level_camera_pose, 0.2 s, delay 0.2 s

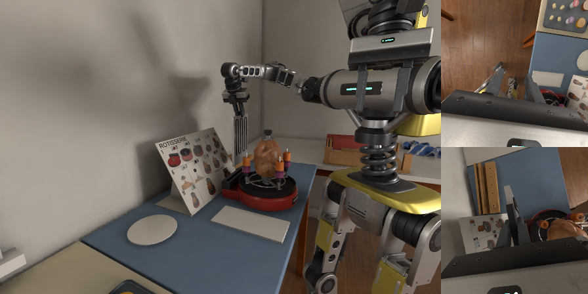R 89 91 988, 22 90 38, 87 0 -50, 14. L 288 28 391, -13 98 -18, -82 0 58, 44. Base. Camera 435, -1 24 97, 100 3 0
R522523497522590538587500450014 L572507348487598482418500558044 B500500500

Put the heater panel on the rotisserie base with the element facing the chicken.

R516525481522590538587500451000 L572507347487598482418500558044
